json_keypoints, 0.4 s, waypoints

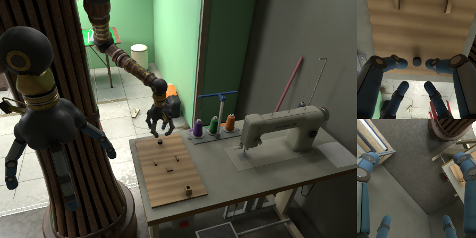R 678 -3 553, 0 0 -100, 0 100 0, 195, tips 0 -110 179, 109 0 179, 0 109 179, -109 0 179. L 137 464 101, -1 0 -100, 64 -77 -1, 58, tips 0 39 178, 39 0 179, 0 -39 179, -39 0 178. Base. Camera 1165 37 1010, -71 37 -60, 45 89 3
{"right": {"points": [678.4, -2.7, 672.8, 678.2, -110.6, 553.0, 678.2, 104.8, 552.6], "thumb": [0.0, -109.6, 178.9], "index": [109.4, 0.0, 179.0], "middle": [0.0, 109.4, 179.0], "ring": [-109.4, 0.0, 179.0]}, "left": {"points": [137.9, 463.6, 220.6, 162.1, 433.5, 100.4, 112.1, 494.0, 100.8], "thumb": [0.0, 39.4, 178.4], "index": [39.2, 0.0, 178.9], "middle": [-0.1, -38.7, 178.8], "ring": [-38.8, -0.2, 178.4]}, "base": [0.0, 0.0, 0.000]}

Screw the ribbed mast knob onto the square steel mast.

{"right": {"points": [678.4, -1.9, 672.9, 678.3, -109.7, 553.0, 678.3, 105.7, 552.8]}, "left": {"points": [137.4, 461.2, 207.7, 162.2, 431.0, 87.6, 111.9, 491.6, 87.8], "thumb": [0.0, 39.5, 178.4], "index": [40.1, 0.0, 178.6], "middle": [0.0, -39.0, 178.9], "ring": [-38.9, -0.1, 178.5]}, "base": [0.0, -0.1, 0.000]}
